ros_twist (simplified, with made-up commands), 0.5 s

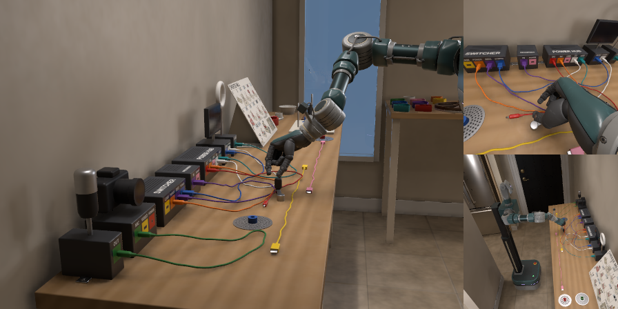R 592 92 81, 21 47 -86, 91 -41 0, 9, tips 15 30 125, 15 64 126, 6 44 74, -10 40 66, -22 39 59. Base. Camera 278 1436 454, 30 -93 -23, -95 -31 -2

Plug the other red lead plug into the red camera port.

twist: {linear: {x: 0.018, y: 0.068, z: -0.048}, angular: {x: 0.00, y: 0.00, z: 0.77}}
gripper: {position: 0.009}
thumb: {thumb_x: 0.000, thumb_y: 0.000, thumb_z: 0.000}
index: {index_x: 0.000, index_y: 0.000, index_z: 0.000}
middle: {middle_x: 0.000, middle_y: 0.000, middle_z: 0.000}
ring: {ring_x: 0.000, ring_y: 0.000, ring_z: 0.000}
little: {little_x: 0.000, little_y: 0.000, little_z: 0.000}
cmd_vel: {linear: {x: 0.000, y: 0.000}, angular: {z: 0.000}}
